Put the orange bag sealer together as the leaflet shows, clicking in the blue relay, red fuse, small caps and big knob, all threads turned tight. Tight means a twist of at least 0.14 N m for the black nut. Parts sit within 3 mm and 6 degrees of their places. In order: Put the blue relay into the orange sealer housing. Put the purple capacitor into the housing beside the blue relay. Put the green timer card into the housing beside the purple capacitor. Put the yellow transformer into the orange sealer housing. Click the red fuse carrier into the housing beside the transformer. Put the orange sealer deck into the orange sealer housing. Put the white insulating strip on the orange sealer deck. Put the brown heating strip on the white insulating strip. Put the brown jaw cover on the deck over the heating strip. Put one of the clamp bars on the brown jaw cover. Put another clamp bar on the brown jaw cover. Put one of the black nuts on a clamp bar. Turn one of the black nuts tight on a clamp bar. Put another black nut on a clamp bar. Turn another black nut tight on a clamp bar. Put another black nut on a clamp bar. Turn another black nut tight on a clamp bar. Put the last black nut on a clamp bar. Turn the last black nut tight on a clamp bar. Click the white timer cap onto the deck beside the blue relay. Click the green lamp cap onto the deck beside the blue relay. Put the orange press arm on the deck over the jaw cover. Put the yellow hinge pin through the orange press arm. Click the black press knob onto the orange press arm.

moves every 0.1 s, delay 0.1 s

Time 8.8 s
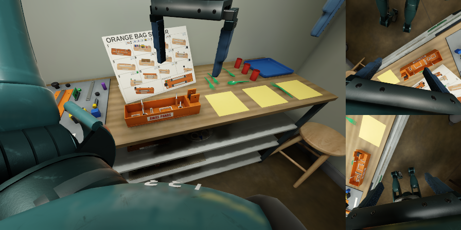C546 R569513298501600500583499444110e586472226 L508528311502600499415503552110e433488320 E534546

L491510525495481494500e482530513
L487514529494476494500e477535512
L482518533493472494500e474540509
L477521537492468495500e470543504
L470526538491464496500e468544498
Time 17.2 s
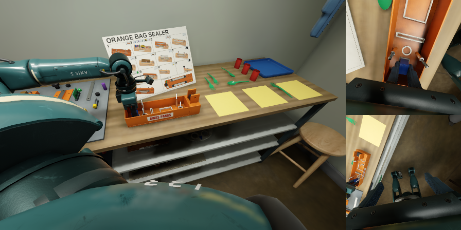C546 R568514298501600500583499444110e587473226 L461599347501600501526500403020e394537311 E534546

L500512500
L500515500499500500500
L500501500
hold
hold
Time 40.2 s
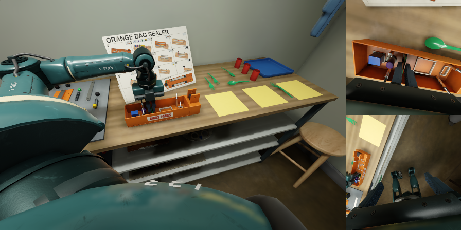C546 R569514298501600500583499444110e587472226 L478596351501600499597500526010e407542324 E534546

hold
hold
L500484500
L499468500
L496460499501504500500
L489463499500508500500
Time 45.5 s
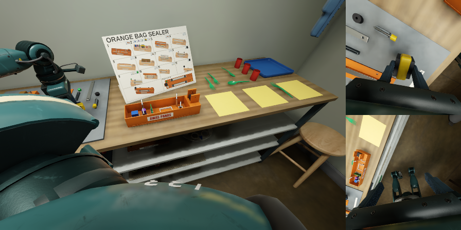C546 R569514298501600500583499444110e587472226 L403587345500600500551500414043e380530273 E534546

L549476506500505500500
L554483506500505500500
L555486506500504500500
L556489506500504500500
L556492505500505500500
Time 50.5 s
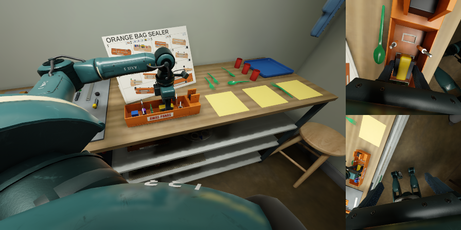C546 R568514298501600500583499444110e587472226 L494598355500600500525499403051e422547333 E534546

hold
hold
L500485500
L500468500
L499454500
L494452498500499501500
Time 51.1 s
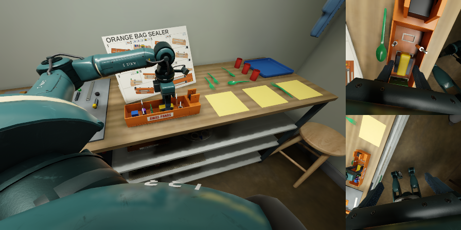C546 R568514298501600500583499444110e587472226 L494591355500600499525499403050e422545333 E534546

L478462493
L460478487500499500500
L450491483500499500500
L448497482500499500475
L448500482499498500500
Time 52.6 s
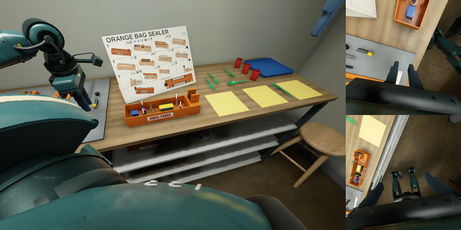C546 R569513298501600500583499444110e587472226 L424575331501600500532499405025e380529271 E534546

L448500483500498501500e502501458
L448500482e504502462
L448500483500498500500e505502467
L447500483e505503471
L448500483500499501500e505503477
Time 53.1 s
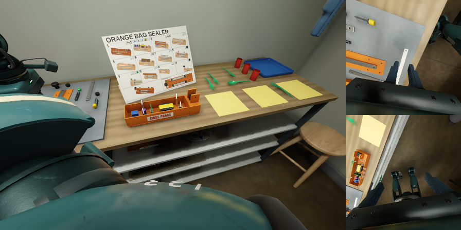C546 R568513298501600500583499444110e587472226 L397575322501600500534500406025e381530249 E534546

L448500482500499501500e505502482
L448500482500498501500
L448499483
L448499483500499501500e502501494
L448500483500499500500e500502500
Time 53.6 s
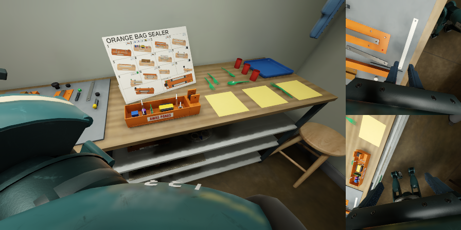C546 R569514298501600500583499444110e587473226 L369575313500600500537500407025e383531239 E534546

L448500483500498500500e499501503
L448501483e498499506
L450506484500499501500e497500509
L461519488500499501500e497506508
L474530492e497514506
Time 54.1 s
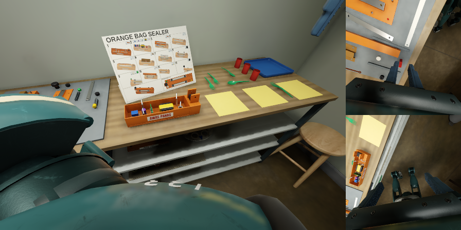C546 R568513298501600500583499444110e587472226 L342576303501600500539500408025e383531241 E534546

L487531497
L496526500
L500514501
L501505500
hold
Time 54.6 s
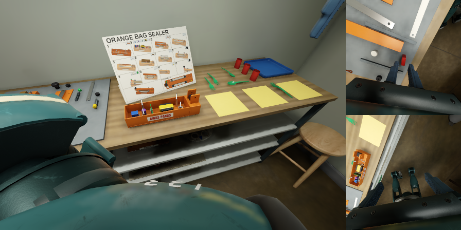C546 R569514298501600500583499444110e587473226 L335589301500600500539500408025e382537242 E534546

hold
L499509500500497500500
L499518500500495500500
L500520500
L500516500
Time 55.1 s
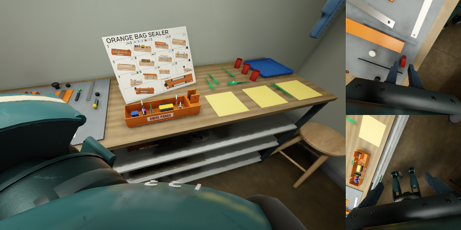C546 R569514298501600500583499444110e587473226 L335593301500600500543500410025e382539242 E534546

L500513500
L500511500
L500506500
hold
hold
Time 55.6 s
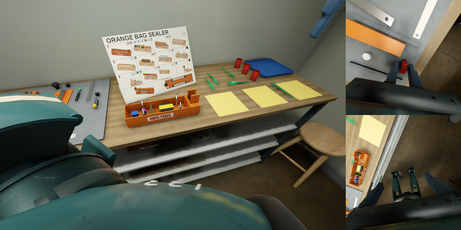C546 R569514298501600500583499444110e587473226 L335600301500600500543500410025e382541242 E534546

L500500500500499500474
hold
hold
hold
hold
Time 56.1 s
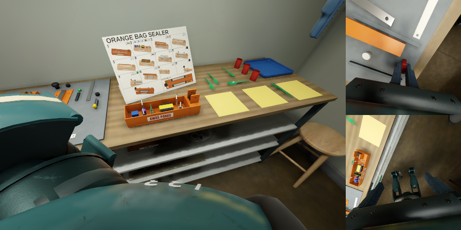C546 R568514298501600500583499444110e587473226 L335600301500600500544500410011e382541242 E534546

hold
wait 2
L500484500e499497501
L500467500
L500453500
L502448500
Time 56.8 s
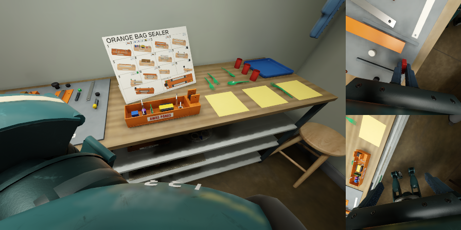C546 R568514298501600500583499444110e587473226 L335591301500600501544501410010e382539242 E534546

L511451504499497500500
L523459508499493500500e502483498
L537475513500490500500e503493493
L548489515500489499500e503500491
L553497517500489499500
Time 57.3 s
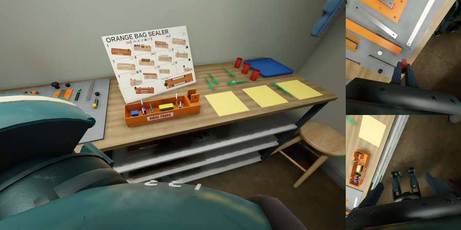C546 R568513298501600500583499444110e587473226 L346570305499600500553500415010e383529241 E534546

L554500518500488499500
L554501518500488500500
L555501518501488499500e498502506
L555501518501488499500
L555501518500488499500
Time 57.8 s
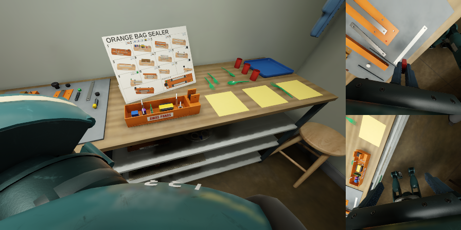C546 R568514298501600500583499444110e587473226 L375569314500600500570500429010e383528240 E534546

L554501518500488500500
L555501519500488499500
L554501518501488499500e495498529
L554501518500488499500e495499535
L554500518500488500500e496496539
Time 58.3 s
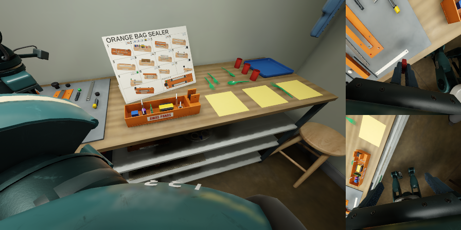C546 R569514298501600500583499444110e587472226 L403570324500600500584500446010e381526251 E534546

L554500518500488500500e498497544
L553501518501488500500
L553501518501488499500
L553500518500488499500
L553500518500488499500
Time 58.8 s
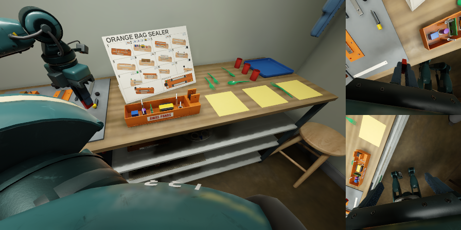C546 R568514298501600500583499444110e587472226 L429570332500600500593500463010e381525276 E534546

L554500518500488500500
L553500518501488500500
L554500518501488500500
L553500518500488499500
L554500518500488499500
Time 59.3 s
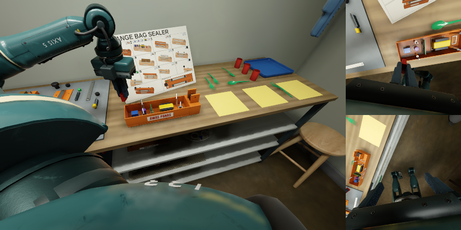C546 R568514298501600500583499444110e587472226 L460570343500600499599500486010e393533308 E534546

L554500518501488500500e549518546
L554500518501488500500e550509539
L554500517500488500500e547498532
L554501517500488499500e545491526
L554501518501488499500e544484522
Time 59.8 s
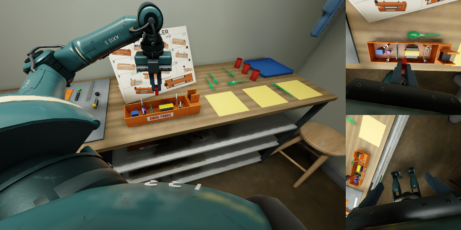C546 R569513298501600500583499444110e587472226 L488569352500600499600500508010e418541331 E534546

L551506518501489500500e544488518
L545511516501490500500e540495513
L530517510500492499500
L513519505
L503514502500498499500
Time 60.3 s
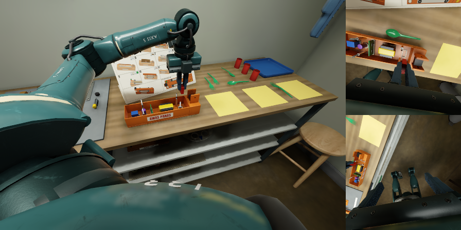C546 R568514298501600500583499444110e586472226 L510575359500600499597501525010e439537340 E534546

L500506501
hold
hold
L500512499
L500525499
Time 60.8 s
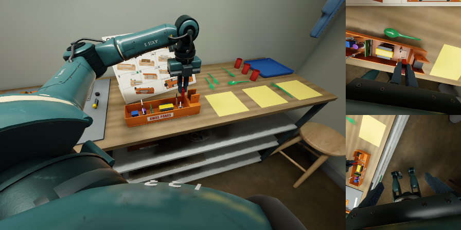C546 R568514298501600500583499444110e587473226 L511578360500600499596500526010e439538340 E534546

L500534499
L499535500
L500530499500501500500
L500522500
L500512500
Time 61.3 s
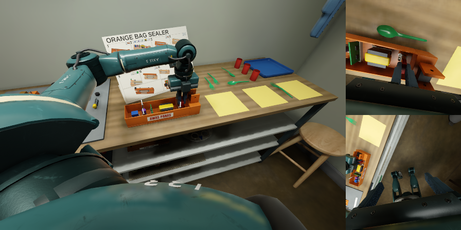C546 R569514298501600500583499444110e587473226 L511594359500600499597500526010e438544339 E534546

hold
L500500500
hold
L500500500
L500501500
L500503501
L500505501
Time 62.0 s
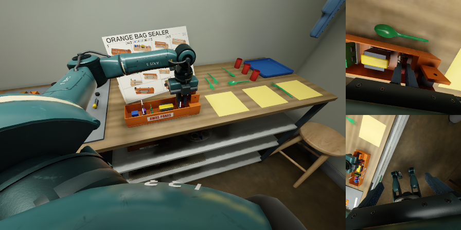C546 R569514298501600500583499444110e587473226 L511596359500600499597500526010e438546339 E534546

L500506500
L500506500
L500508500
L500510500
L500511499
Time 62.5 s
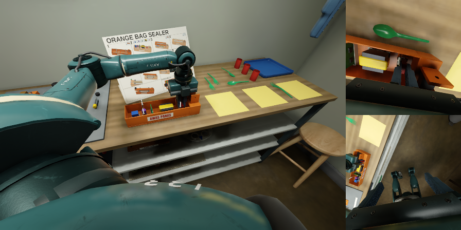C546 R568514298501600500583499444110e587473226 L511598360500600500597500526010e438546339 E534546

L500512499
L500513499
L500514499
L500516500
L500501501500500500500
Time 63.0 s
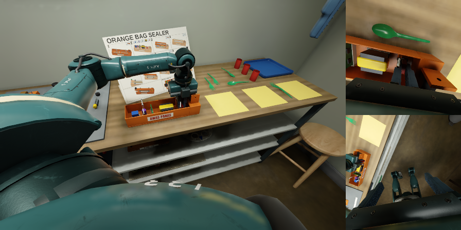C546 R569514298501600500583499444110e587473227 L511599360500600500597499526010e438547339 E534546

L500501500
hold
hold
hold
hold
L500500500499500500500
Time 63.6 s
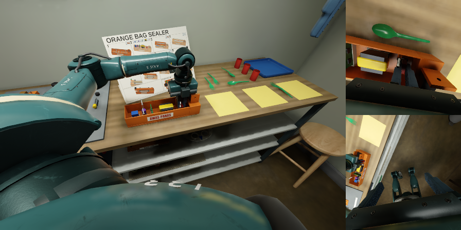C546 R569514298501600500583499444110e587473226 L511599360500600500597500526010e438547339 E534546

L500498500
hold
hold
hold
L500500500
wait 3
L500500500500500500510
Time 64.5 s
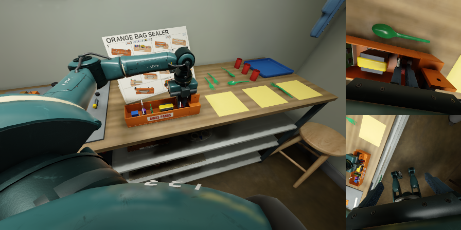C546 R568514298501600500583499444110e587473226 L511599360500600499597500526010e438547339 E534546

L500500500500500500508
hold
L500500500
hold
hold
L500482500
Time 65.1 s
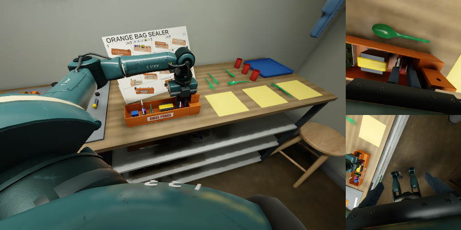C546 R568514298501600500583499444110e587473226 L511599360500600499597500526018e438547339 E534546

L500464500
L498450500
L493449500
L476461501
L457478502500500500517
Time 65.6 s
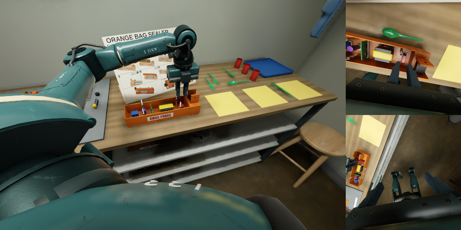C546 R569514298501600500583499444110e587473226 L509581360501600499597499526018e438540339 E534546

L445492503
L443498503
L443501502500500501500
L443501502
L442501503
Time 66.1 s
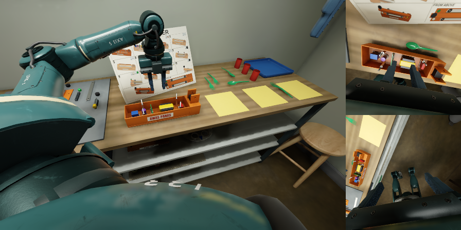C546 R569514298501600500583499444110e587473226 L486575361501600500597499526035e416538330 E534546

L443501503
L443501502
L443501502
L442501503
L443502503
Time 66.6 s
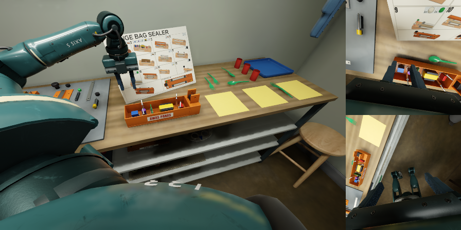C546 R569514298501600500583499444110e587473226 L452575362501600500597499526035e396536313 E534546

L444504503
L443505503e484498474
L443507503
L443509503
L444511502
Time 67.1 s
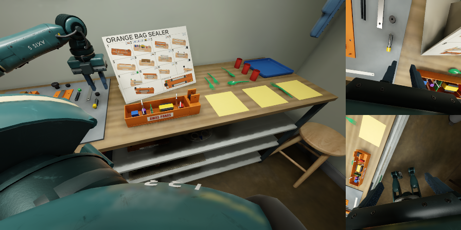C546 R569514298501600500583499444110e587473226 L422578364501600500597499526035e387533298 E534546

L444511502
L444511503
L444512503e497501493
L444512503e499502498
L444511503500500501500e500503500
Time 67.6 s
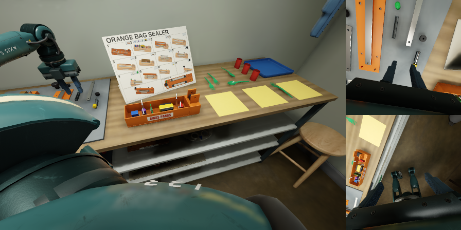C546 R568514298501600500583499444110e587473226 L392584365501600500597499526035e383532290 E534546

L445510502
L449510503
L459509503
L471506502
L486503502
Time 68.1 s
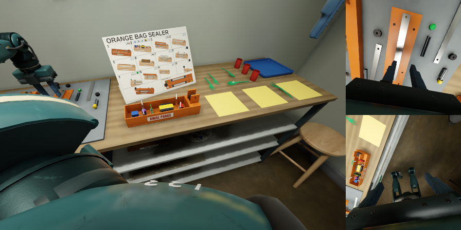C546 R569514298501600500583499444110e587473226 L365589366501600500597500526035e385533293 E534546

L495501501
hold
hold
hold
L501511500
L501522500500500499500
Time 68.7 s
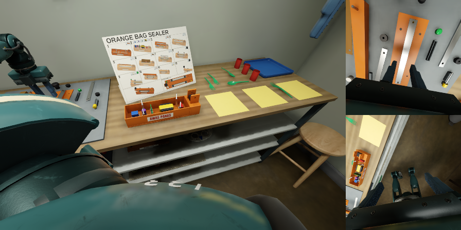C546 R569514298501600500583499444110e587473226 L361590366500600500597500526035e385533295 E534546

L501524501
L500520501
L500516500
L500512499
L500507500
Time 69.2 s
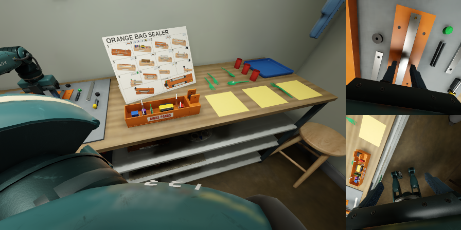C546 R568514298501600500583499444110e587473226 L361600367501600500597499526035e386534296 E534546

hold
hold
L500499500500500500464
hold
hold
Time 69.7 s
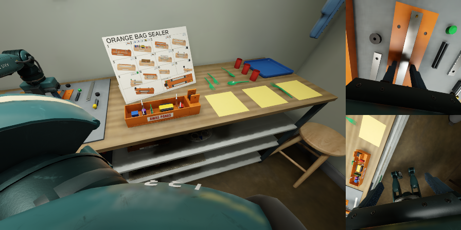C546 R569514298501600500583499444110e587473226 L361602367501600500597499526030e386534297 E534546

hold
hold
hold
L500484500
L502467499500501500500
L513457494500506500500e494496484
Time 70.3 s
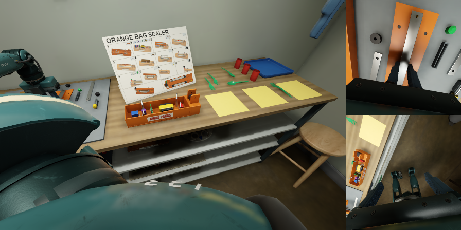C546 R569514298501600500583499444110e587473226 L362600366501600500597499526021e386534296 E534546

L526458490500513500500e492498480
L538466486500517500500
L545474483500518500500
L550480481500519499500
L552483481500519499500
